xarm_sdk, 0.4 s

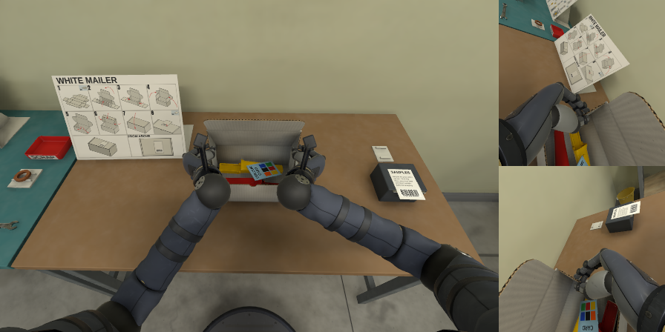R 566 -142 991, 88 27 -39, 17 -95 -26, 0, tips 15 36 124, 24 50 125, 7 51 124, -10 43 56, -22 42 51. L 570 117 992, 87 -30 -39, -21 -94 25, 0, tips 15 -38 124, 23 -52 125, 5 -53 124, -10 -43 56, -22 -42 51. Base. Head 0 52. Camera 121 0 1483, 62 0 -79, 0 -100 0
right.set_servo_cartesian([565.7, -141.9, 991.3, -146.0, -62.2, -20.4])
right.set_gripper_position(0)
right.move_thumb(14.6, 36.0, 124.2)
right.move_index(23.6, 50.3, 125.2)
right.move_middle(6.6, 51.2, 124.4)
right.move_ring(-9.8, 42.8, 55.7)
right.move_little(-21.6, 41.8, 50.5)
left.set_servo_cartesian([570.1, 117.2, 991.6, 147.7, -62.3, 16.5])
left.set_gripper_position(0)
left.move_thumb(14.6, -37.7, 124.0)
left.move_index(23.1, -51.6, 125.5)
left.move_middle(5.4, -52.7, 123.8)
left.move_ring(-9.9, -43.1, 56.2)
left.move_little(-21.8, -41.8, 50.8)
base.move(0.0, 0.0, 0.0)
head.move(0.0, 52.0)

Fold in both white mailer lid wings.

right.set_servo_cartesian([543.6, -144.4, 944.1, -148.2, -70.0, -10.7])
right.move_thumb(17.9, 52.0, 118.7)
right.move_index(21.8, 43.4, 123.0)
right.move_middle(5.3, 41.4, 119.1)
right.move_ring(-9.9, 42.7, 55.7)
right.move_little(-21.1, 41.3, 50.9)
left.set_servo_cartesian([549.5, 120.3, 943.3, 150.1, -70.1, 6.6])
left.move_thumb(17.8, -53.1, 118.5)
left.move_index(21.1, -41.7, 121.6)
left.move_middle(5.4, -46.6, 120.9)
left.move_ring(-10.1, -42.5, 56.0)
left.move_little(-21.4, -41.8, 50.7)
base.move(0.1, 0.0, 0.0)
head.move(0.2, 51.8)
